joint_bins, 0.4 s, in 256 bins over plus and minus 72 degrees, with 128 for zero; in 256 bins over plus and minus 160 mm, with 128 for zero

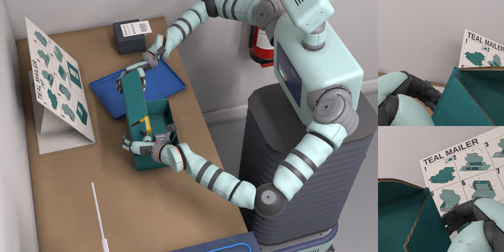R joints 34 65 -33 107 49 -18 102, 576 -203 963, 30 88 -36, 95 -31 4, 59, tips 13 1 104, 18 72 105, 3 73 105. L joints 61 41 -53 88 65 -24 90, 611 -5 964, 1 -93 -38, -100 -3 3, 38, tips 12 -16 104, 17 -65 105, 4 -68 105. Torso joints 228. Base. Camera 792 1074 2307, -20 -61 -77, -96 29 2

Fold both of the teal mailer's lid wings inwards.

128 128 128 128 128 128 128 138 128 128 128 128 128 128 128 128 128 131 127 125 126 133 130 123 38 128 124 127 128 135 126 128 134 127 128 128 128 128
